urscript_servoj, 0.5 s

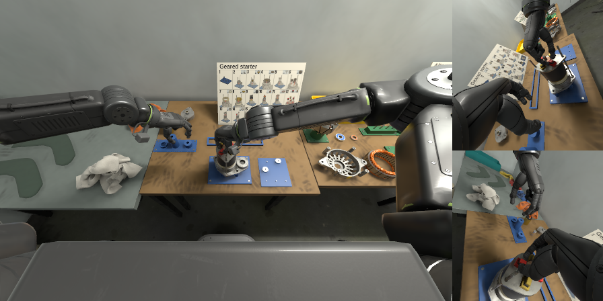R joints 98 34 -111 125 54 -44 67, 419 16 195, -9 13 -99, 73 68 3, 6, tips 12 26 104, 13 52 105, 5 37 54, -9 35 48, -19 35 44. L joints 105 64 -114 124 87 -41 5, 450 159 216, 0 -1 -100, -57 82 -1, 39, tips 13 -14 104, 20 -65 105, 5 -66 105, -8 -34 56, -18 -33 50. Torso joints 745. Base. Head 0 56. Camera 125 1 623, 56 0 -83, 0 -100 0
servoj([1.7142, 0.5990, -1.9346, 2.1739, 0.9474, -0.7607, 1.1693]) # right
rq_move(237) # right
set_thumb([0.012, 0.026, 0.104]) # right
set_index([0.013, 0.052, 0.105]) # right
set_middle([0.005, 0.037, 0.054]) # right
set_ring([-0.009, 0.035, 0.048]) # right
set_little([-0.019, 0.035, 0.044]) # right
servoj([1.8303, 1.1110, -1.9845, 2.1557, 1.5139, -0.7069, 0.0833]) # left
rq_move(132) # left
set_thumb([0.013, -0.014, 0.104]) # left
set_index([0.020, -0.065, 0.105]) # left
set_middle([0.005, -0.066, 0.105]) # left
set_ring([-0.008, -0.034, 0.056]) # left
set_little([-0.018, -0.033, 0.050]) # left
set_torso([0.745])
set_base([0.000, 0.000, 0.0000])
set_head([0.0004, 0.9784])

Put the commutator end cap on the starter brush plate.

servoj([1.8863, 0.7702, -1.9715, 2.2236, 1.2166, -0.7171, 0.8642]) # right
rq_move(235) # right
set_index([0.013, 0.053, 0.105]) # right
set_middle([0.005, 0.037, 0.061]) # right
set_ring([-0.008, 0.035, 0.055]) # right
set_little([-0.018, 0.033, 0.048]) # right
servoj([1.8290, 1.1094, -1.9852, 2.1553, 1.5112, -0.7058, 0.0856]) # left
set_thumb([0.013, -0.013, 0.104]) # left
set_ring([-0.008, -0.034, 0.055]) # left
set_little([-0.017, -0.033, 0.050]) # left
set_base([0.000, 0.000, 0.0001])
set_head([0.0012, 0.9760])
